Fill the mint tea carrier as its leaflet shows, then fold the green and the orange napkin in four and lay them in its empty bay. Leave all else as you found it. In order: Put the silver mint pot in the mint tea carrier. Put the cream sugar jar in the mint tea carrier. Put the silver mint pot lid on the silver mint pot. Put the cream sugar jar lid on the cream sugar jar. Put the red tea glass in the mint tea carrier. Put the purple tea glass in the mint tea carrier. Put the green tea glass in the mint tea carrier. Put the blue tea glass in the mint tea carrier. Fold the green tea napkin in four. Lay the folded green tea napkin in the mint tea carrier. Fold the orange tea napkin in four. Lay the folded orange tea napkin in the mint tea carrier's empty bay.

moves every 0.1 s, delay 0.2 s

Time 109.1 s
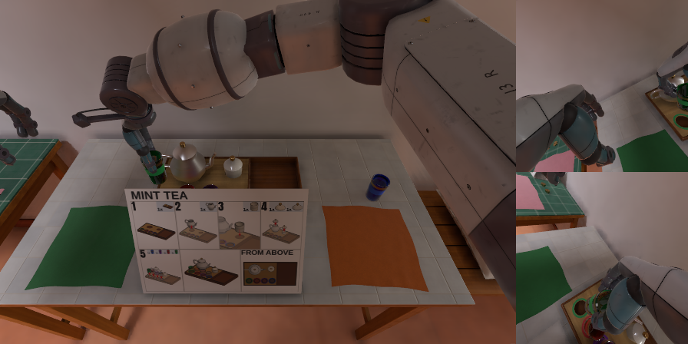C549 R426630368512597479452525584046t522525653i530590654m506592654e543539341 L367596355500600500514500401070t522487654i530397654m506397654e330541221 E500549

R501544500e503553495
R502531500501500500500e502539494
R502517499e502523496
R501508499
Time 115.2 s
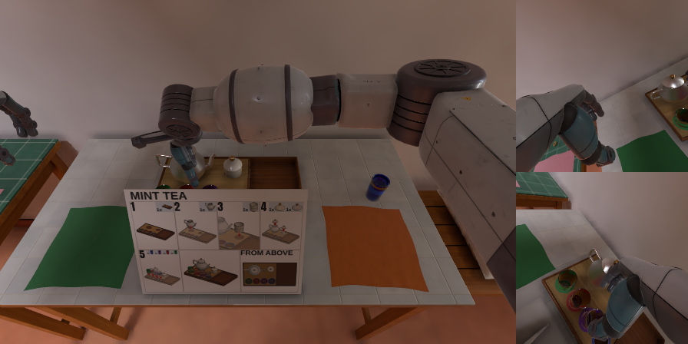C549 R460636369511598482462521590076t522510653i530606654m506606654e580560337 L367595355500600500514500401070t522487654i530397654m506397654e330541221 E500549

R557505505498503500500e548498484
R557505504498504500500e547498482
R557505504498504499500e546498481
R556504504499503499500e544497479
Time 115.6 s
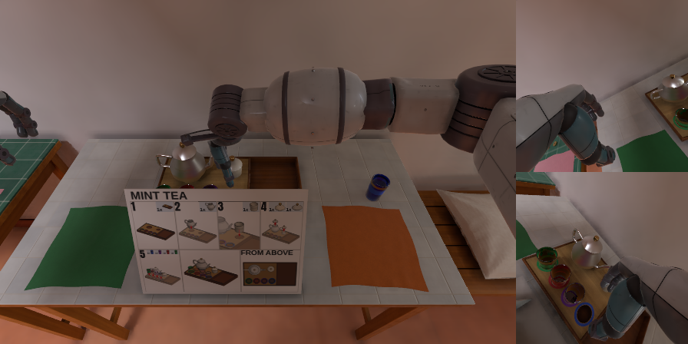C549 R484639371510597479466523591076t522510653i530606654m506606654e602559331 L367596355500600500514500401070t522487654i530397654m506397654e330541221 E500549

R556503505499503500500e543497477
R557503505499504500500e542496475
R557505504498504500500e540497474
R557504505498503500500e538496473
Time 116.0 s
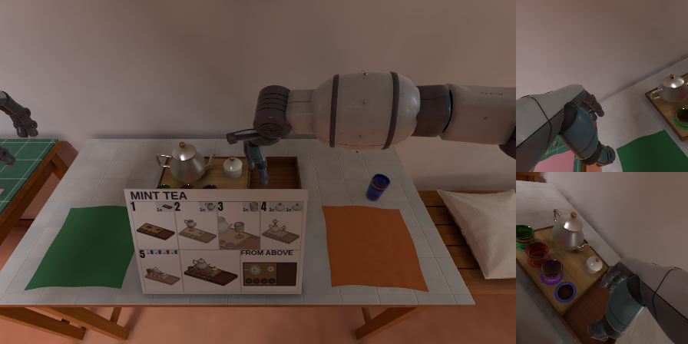C549 R508640373509597477471524593076t522510653i530606654m506606654e621558321 L367596355500600500514500401070t522487654i530397654m506397654e330541221 E500549

R557504505499503499500e536496472
R557505504499504499500e533496472
R557504504499504500500e532496471
R557504505498504500500e530496471
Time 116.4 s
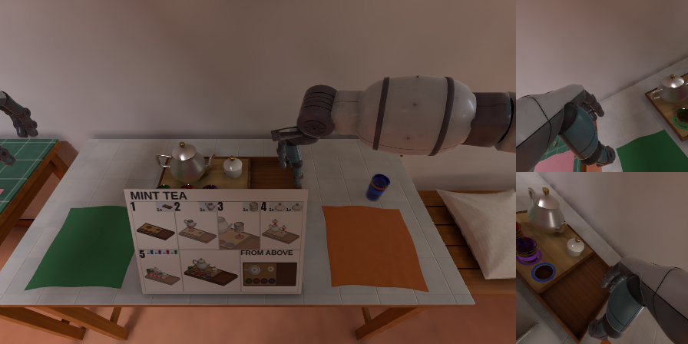C549 R532642374508597475476526594076t522510653i530606654m506606654e636557309 L367596355500600500514500401070t522487654i530397654m506397654e330541221 E500549

R557504504498504500500e527496471
R557504504499503500500e525496471
R556505504499503500500e523496472
R556505504499504500500e520497473
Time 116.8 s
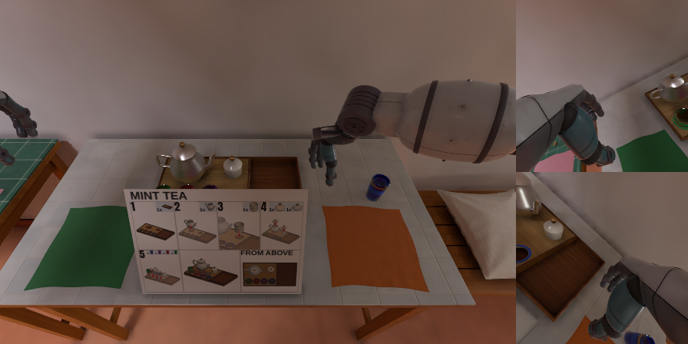C549 R556643376506596473481528594076t522510653i530606654m506606654e648555296 L367595355500600500514500401070t522487654i530397654m506397654e330541221 E500549

R556503505499504500500e518496474
R557504504499504499500e516497475
R556508503499504500500e514499478
R553508504499504500500e512499481
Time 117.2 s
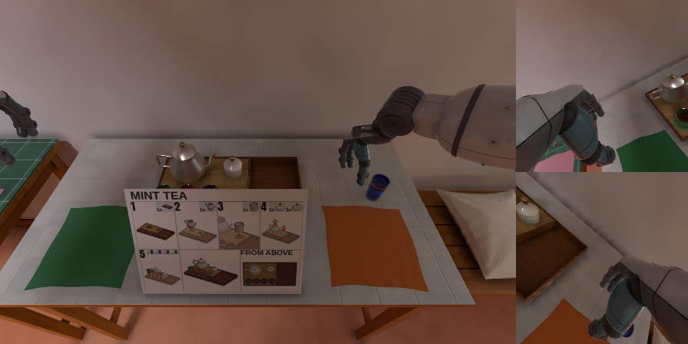C549 R580646379504596471486529595076t522510653i530606654m506606654e656554286 L367596355500600500514500401070t522487654i530397654m506397654e330541221 E500549

R542510503499503500500e508500487
R529510502499502500500
R514507502500501499500
R504504501
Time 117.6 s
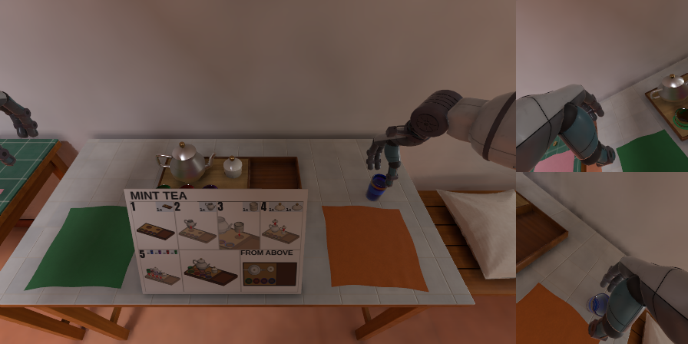C549 R599649380503595469491531595076t522510653i530606654m506606654e660554279 L367595355500600500514500401070t522487654i530397654m506397654e329541221 E500549

hold
hold
hold
hold
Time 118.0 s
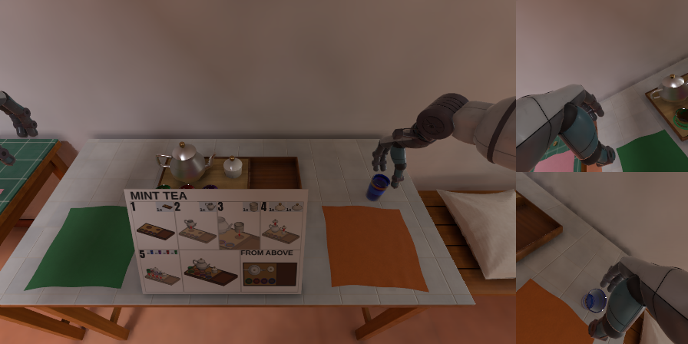C549 R602651380503595469491531595076t522510653i530606654m506606654e660554279 L367596355500600500514500401070t522487654i530397654m506397654e330541221 E500549

R496506501
R492513502
R493518502
R497519501
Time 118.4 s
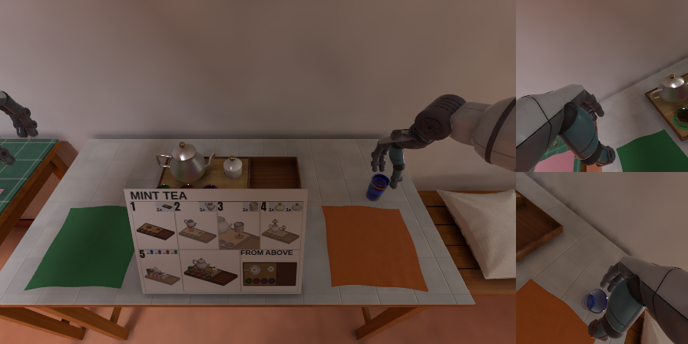C549 R600653380503595469491531595076t522510653i530606654m506606654e659555281 L367595355500600500514500401070t522487654i530397654m506397654e330541221 E500549

R500518500
R501515499
R500508500
hold
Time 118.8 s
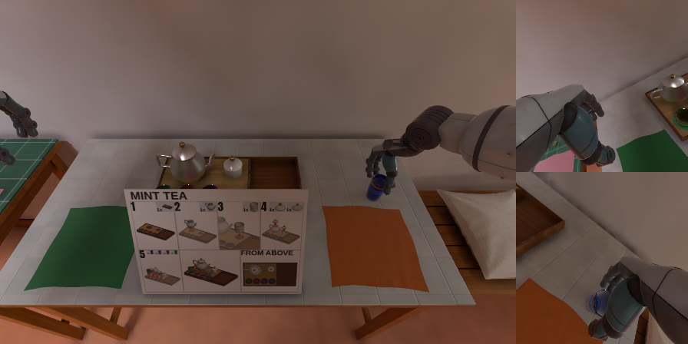C549 R600661381503595469491531595076t522510653i530606654m506606654e658558282 L367595355500600500514500401070t522487654i530397654m506397654e330541221 E500549

hold
Rt500503500i500497500m500498500
Rt500506500i500493500m500495500
Rt500506500
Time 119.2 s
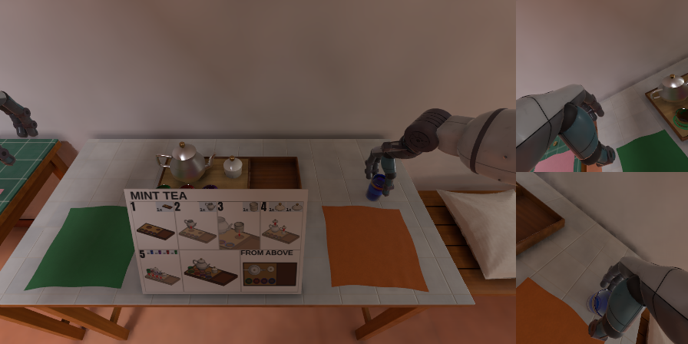C549 R599661381503595469491531595075t522510653i530606654m506606654e658559282 L367596355500600500514500401070t522487654i530397654m506397654e330541221 E500549

Rt500505500i500494500m500495500
Rt500504500i500495500m500495500
Rt500504500i500495500m500495500
Rt500504500i500495500m500495500
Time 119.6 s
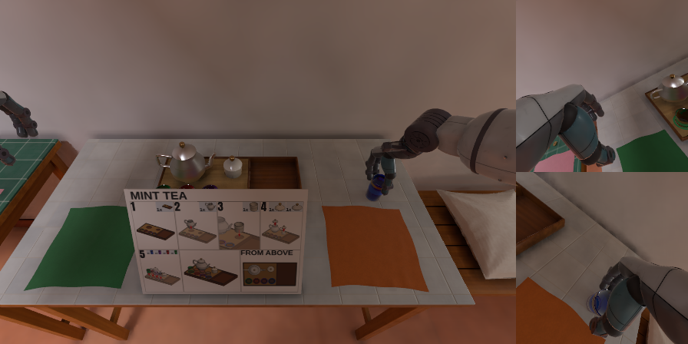C549 R599661381503595469491531595061t522517653i530598654m506599654e658559282 L367595355500600500514500401070t522487654i530397654m506397654e330541221 E500549

Rt500504500m500495500
Rt500504500i500496500m500495500
Rt499504500i500496500m500499500
Rt499499500m500501500
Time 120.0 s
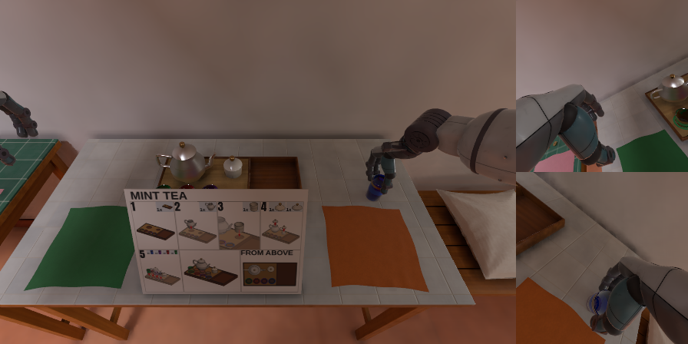C549 R599661381503595469491531595053t522520653i530593654m506594654e658559282 L367596355500600500514500401070t522487654i530397654m506397654e330541221 E500549

Rt500507499m500498499
Rt501516498i500492499m500494499
Rt502523496i500488498m500492498
hold
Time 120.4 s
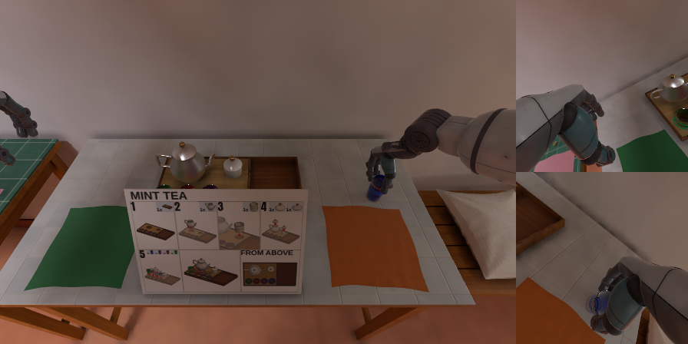C549 R599661381503595469491531595050t521523653i530591654m506594654e658559282 L367595355500600500514500401070t522487654i530397654m506397654e330541221 E500549

Rt502521496i499485497m500490498
hold
hold
R498487500
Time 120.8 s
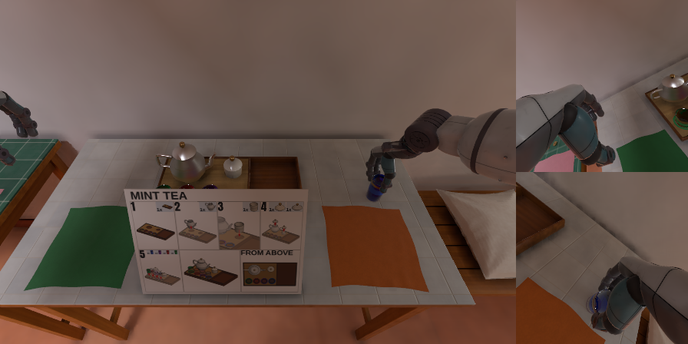C549 R599661381503595470491531595047t522524653i530591654m505593654e658559282 L367596355500600500514500401070t522487654i530397654m506397654e330541221 E500549

R492475499
R477468498501498500500e500488503
R462472496501497500500e495490510
R451479495500497500500e491495516
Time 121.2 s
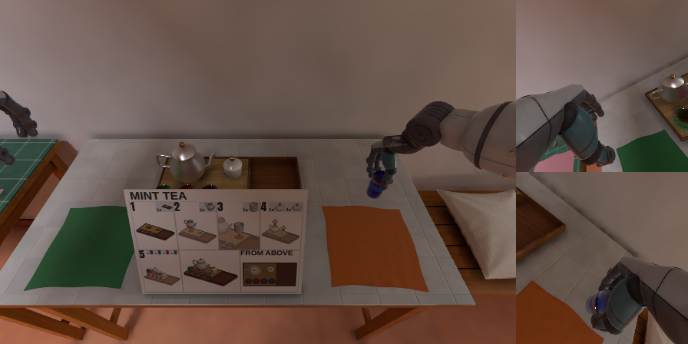C549 R595653380503595470490530595047t522524653i530591654m505593655e658556282 L367595355500600500514500401070t522487654i530397654m506397654e329541221 E500549

R446487496500496501500e487499520
R445495495500496501500e485503523
R446496496501497500500e483503524
R446498494501497500500e481504525
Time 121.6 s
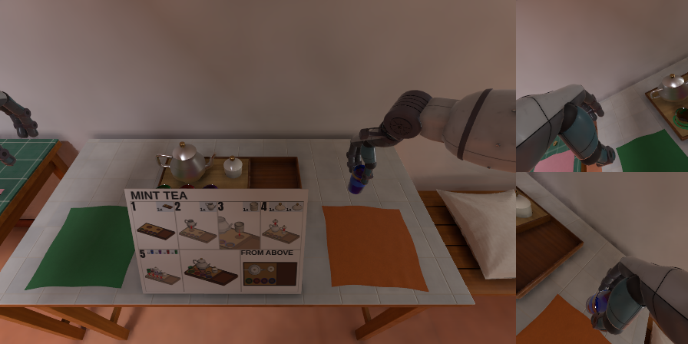C549 R574647378504596471485529595047t522524653i530591654m505593654e654555289 L367596355500600500514500401070t522487654i530397654m506397654e330541221 E500549

R445496494501497501500e479504526
R445498494500496501500e477505527
R445499494501496500500e474506527
R445497495501497500500e473505527
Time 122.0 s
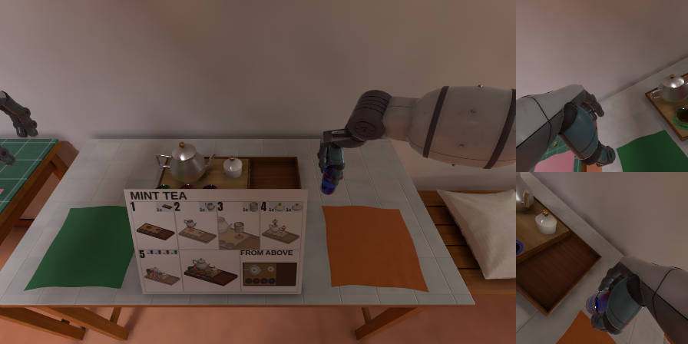C549 R551646375505596472481528594047t522524653i530591654m505593654e644557301 L367596354500600499514499401070t522487654i530397654m506397654e330541221 E500549

R445498494501497501500e471505527
R446500493501497501500e469507527
R446497495501497500500e467505527
R445498494501497500500e464505527
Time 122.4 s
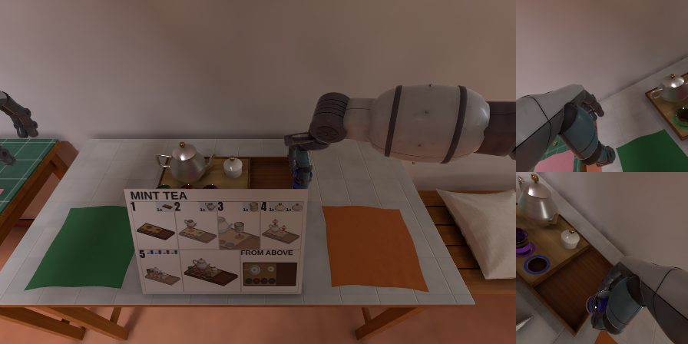C549 R527645373506596474476526593047t522524653i530591654m505593654e632559312 L367596355500600499514499401070t522487654i530397654m506397654e330541221 E500549

R445499494501497500500e463506525
R445499494501496501500e461506524
R446500494501496501500e460506522
R447503493501496501500e459508521
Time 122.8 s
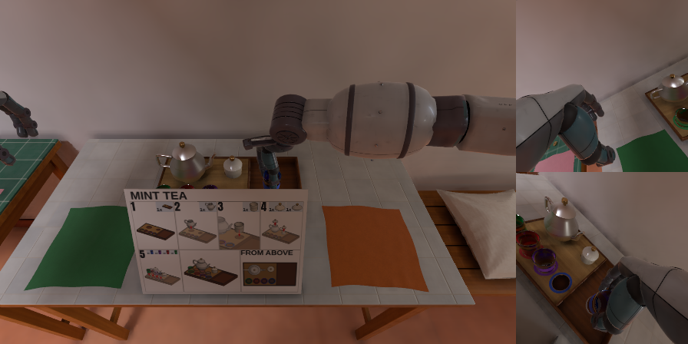C549 R504645370507597476472525592047t522524653i530591654m505593654e616561323 L367595355500600500514500401070t522487654i530397654m506397654e330541221 E500549

R449505495502496501500t500521496m501491498e459509518
R462511496
R477513497501499500500
R490510498
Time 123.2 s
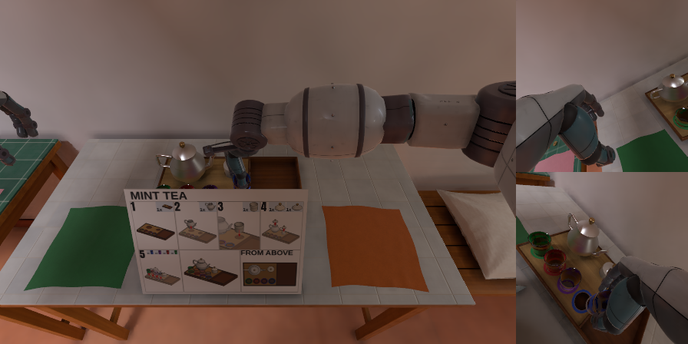C549 R484647368508597478467524591047t521524653i530591654m505593655e600565331 L367596355500600499514499401070t522487654i530397654m506397654e330541221 E500549

hold
R501500501
hold
hold
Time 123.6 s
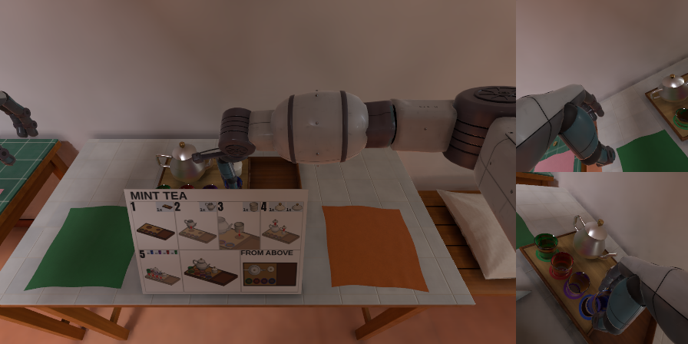C549 R481650368508597478467524591047t521524653i530591654m506593655e597567331 L367595355500600500514500401070t522487654i530397654m506397654e330541221 E500549

hold
R500500499
R499502498500501499500
R498503497500501498500
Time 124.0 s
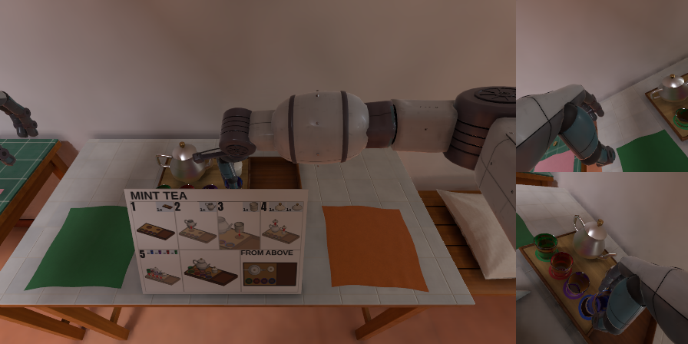C549 R481650368508597478467523591047t521524653i530591654m506593655e597567331 L367596355500600500514500401070t522487654i530397654m506397654e330541221 E500549

R498504497500501498500
R498504498500501498500
R499505499
R500505500t502521496m501490497
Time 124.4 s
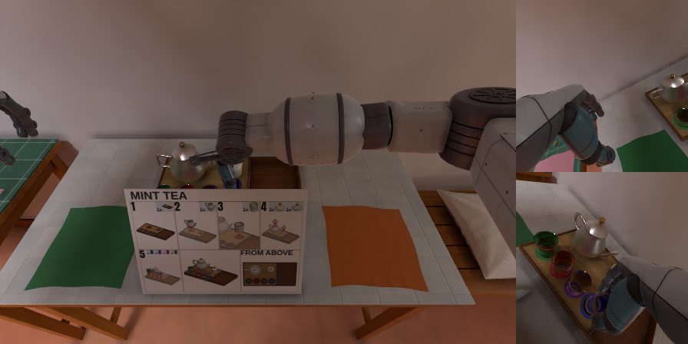C549 R481652366510597478469525592047t521524653i530591654m506593655e595568332 L367596355500600500514500401070t522487654i530397654m506397654e330541221 E500549

R501505501
R501505501
R500505501
R500505500
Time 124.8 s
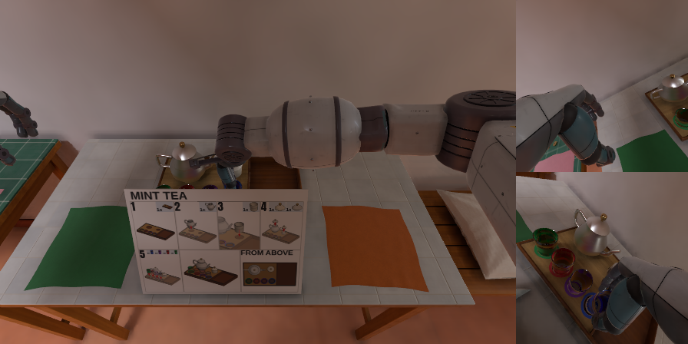C549 R481654367511597478469525592047t521524653i530590654m506593655e595569332 L367596355500600500514500401070t522487654i530397654m506397654e330541221 E500549

R500505500
R500506499
R499506499e497500501
R499506500
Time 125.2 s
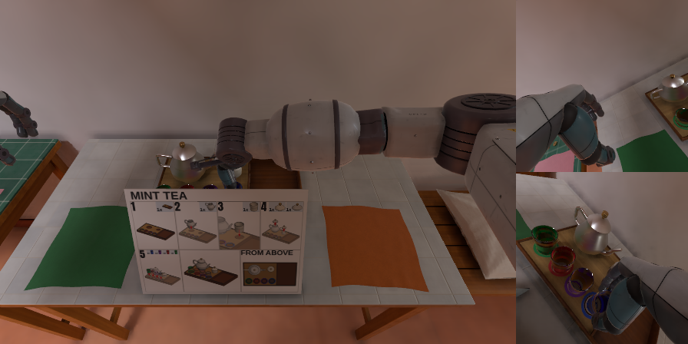C549 R481657367511597478469525592047t521524653i530590654m506593655e594571331 L367596355500600500514500401070t522487654i530397654m506397654e330541221 E500549

R500505501
R501506499
R500505500
R500505500
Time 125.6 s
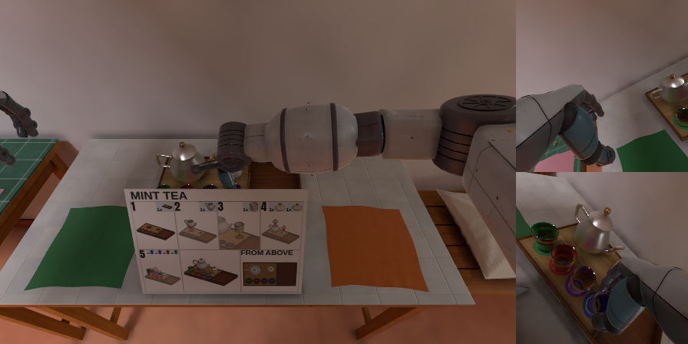C549 R481659367511597478469525592047t521524653i530590654m506593655e594571331 L367596355500600499514499401070t522487654i530397654m506397654e330541221 E500549

R500506500
R500499500
R501499500
hold
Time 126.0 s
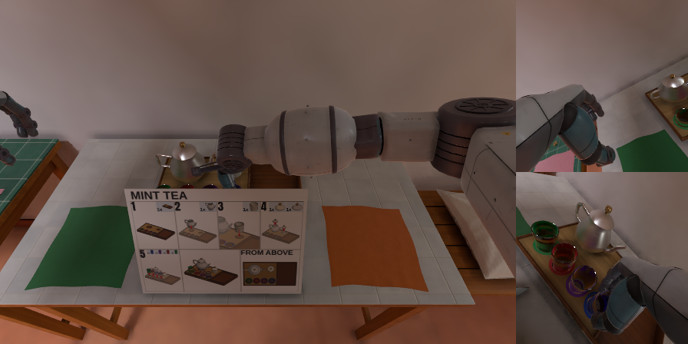C549 R481660367511597478469524592045t522524653i530589654m506592654e593572332 L367596355500600500514500401070t522487654i530397654m506397654e330541221 E500549

hold
hold
hold
Rt502516497i500491498m500493498
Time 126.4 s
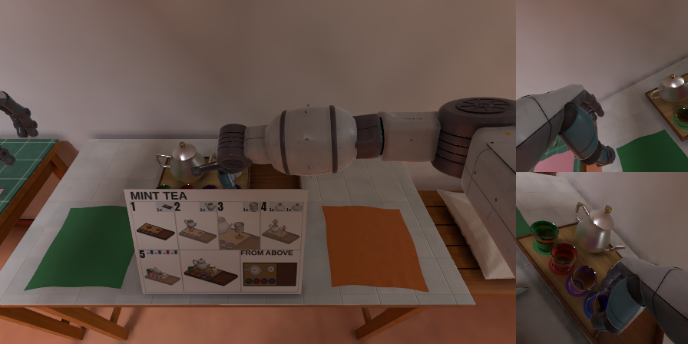C549 R481660367511597478469524592045t522524653i530589654m506592654e594572331 L367596355500600500514500401070t522487654i530397654m506397654e330541221 E500549

Rt501505500i500497500m500498500
Rt500499500i500501500m500501500
hold
Rt499500500i500501500m500501500
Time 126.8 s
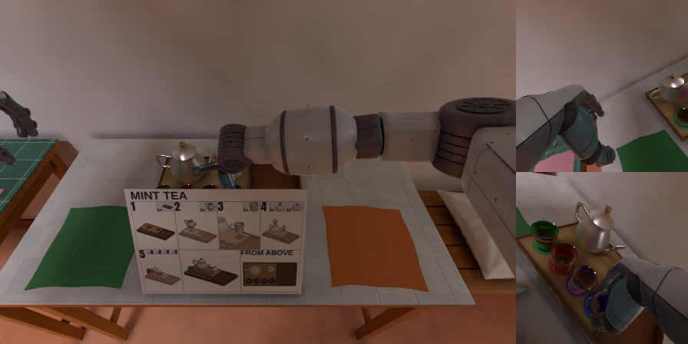C549 R481660367511597478469524592049t522523653i530590654m506593654e594572331 L367596355500600500514500401070t522487654i530397654m506397654e330541221 E500549

Rt499500500m500501500
Rt499497500i500503500m500503500
Rt499493500i500508500m500507500
Rt500491500i500512500m500508500
Rt500494500i500508500
hold
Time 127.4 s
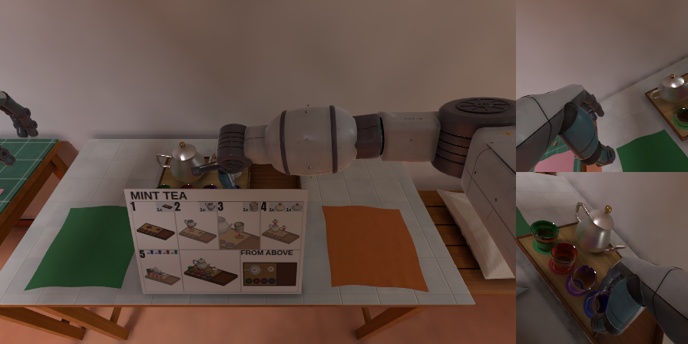C549 R481660367511597478469525592059t521518653i530596654m506599654e594572331 L367596355500600500514500401070t522487654i530397654m506397654e330541221 E500549

hold
hold
hold
R500487500 L509503506500502500500t500497500i500504500m500503500
R500472500t500504500i500498500m500498500 L519506511500505500500t500493500i500506500m500505500
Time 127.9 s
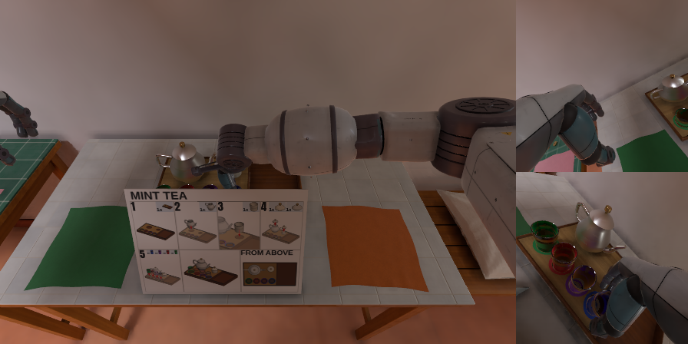C549 R481660367511597478469525592068t521514653i530602654m506602654e594572331 L367596355500600500514500401070t522487654i530397654m506397654e330541221 E500549

R500458501t500507500i500495500m500495500e504476504 L524508514500506500500t500496500m500505500
R498452500500501500500e502472505 L524509515500506500500t500496500i500505500m500505500
R493448502501502500500t500505500i500495500m500495500e498472506 L525508515500506500500t500496500i500504500m500505500
R487449502503502501500t500499500i500500501m500499500e493475506 L524508514500506500500
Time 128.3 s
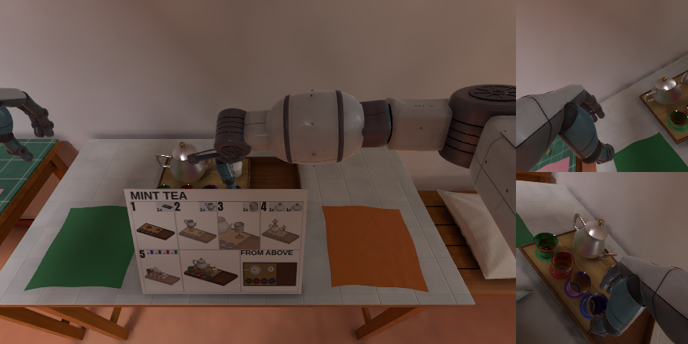C549 R480644367510597478470524592059t522519653i530598654m506598654e595564332 L376599360500600499506499400060t522483654i529403654m506402654e330542229 E500549

R480451504505504502500t500504499i500497500m500498500e487477508 L524509514500506500500t500501500i500499500m499500500
R474452505507506502500t499500500i500499500e481479509 L524508515500506500500t500497499i500503500m500501500
R471455505508507502500t500501500i500498500e476480509 L524509515500506500500t500499500i500501500m500501500
R470456506508507503500t500507499i500495499m500497499e475479509 L524508515501506500500t500498500i500501500m500501500
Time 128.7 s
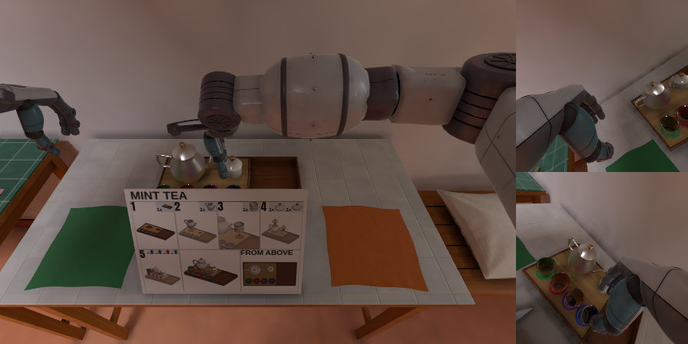C549 R473623368507599485475516595053t521522653i530595655m506596654e591554336 L386602367500600499497499400055t522480653i529405654m506405654e331545239 E500549

R471457506508506503500t500501500i500499500m500499500e474479508 L522507513501505499500t500495500i500503500m500503500
R473461505507506502500t500505500i500497500m500498500e474482507 L518507510500504499500t500499500i500499500m500501500
R478467504506505502500t500497501i500501501m500500501e479484505 L510502507500503500500
R485478502505503501500 L505502503m500499500
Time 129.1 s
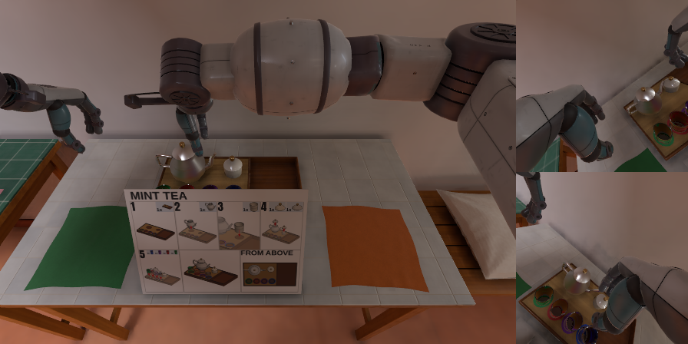C549 R460605371502600496484505599049t521525653i530593654m506594654e580545339 L395605372500600499490499401048t522476653i529408654m506408654e333547248 E500549

R492490501t500497500i500501500 Lm500499500
R497494501
hold
hold
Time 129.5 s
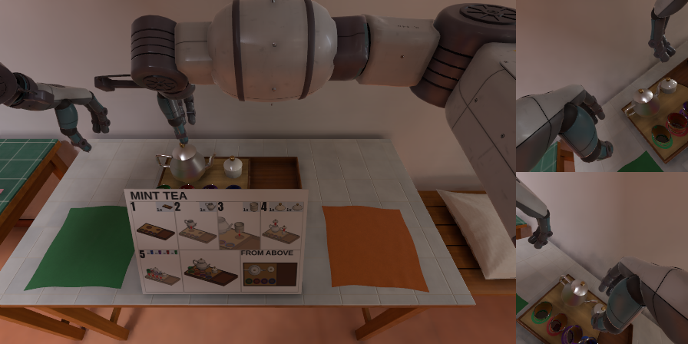C549 R456599372501600500486500599051t521523653i530593655m506594655e576542340 L397605373500600499488499401051t522477653i529406654m506406654e333547249 E500549

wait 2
B499501500
B497505500
B493511500
B490516500
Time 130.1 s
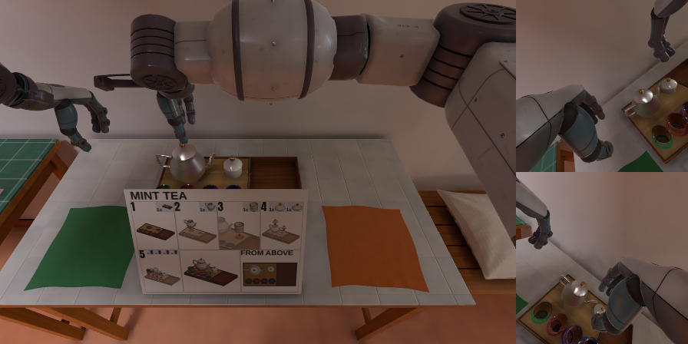C549 R456599372500600500486500599051t521522653i530593655m506594655e575542339 L396605373500600499488499401051t522477653i529406654m506406654e332547249 E500549

B486521499
B483526499
B481530499
B480533499
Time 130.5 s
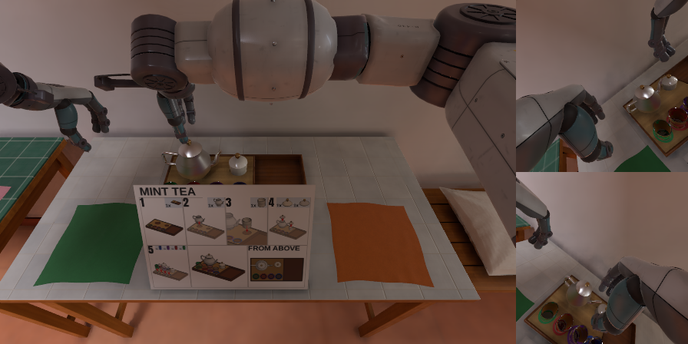C549 R456599372500600500486500599051t521522653i530593655m506594655e574542338 L396605373500600499488499401051t522477653i529406654m506406654e331547248 E500549

B478535499
B477536499
B476537500
B476537500
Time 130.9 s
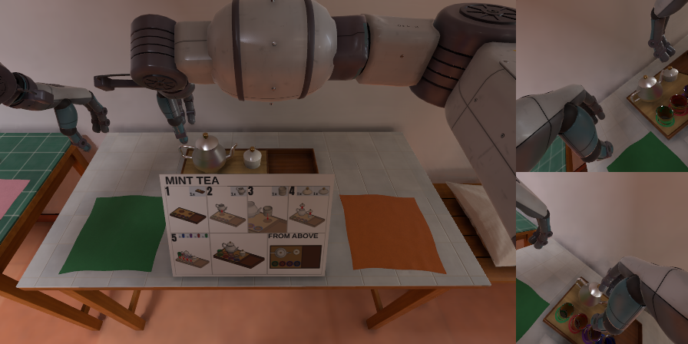C549 R456599372500600500486500599051t521522653i530593655m506594655e574542338 L396605373500600499488499401051t522477653i529406654m506406654e331547248 E500549

B477536499
B479533499
B481530499
B483527499
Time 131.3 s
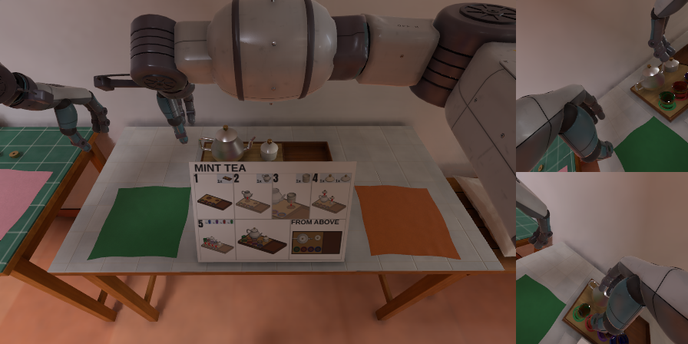C549 R456599372501600500486500599051t521522653i530593655m506594655e574542339 L397605373500600499488499401051t522477653i529406654m506406654e332547248 E500549

B485523499
B488518500
B492512500
B496507500
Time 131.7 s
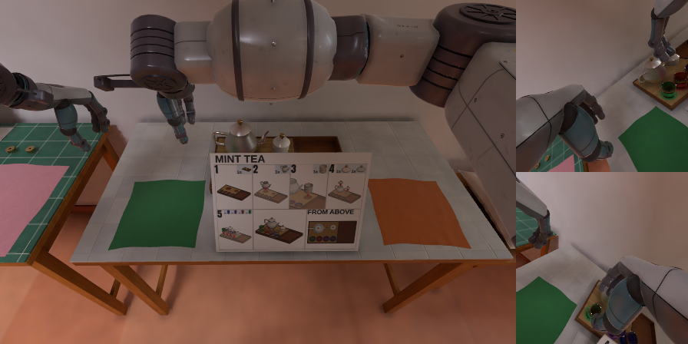C549 R456599372501600500486500599051t521522653i530593655m506594655e575542339 L397606373500600499488499401051t522477653i529406654m506406654e333547249 E500549

hold
hold
hold
hold
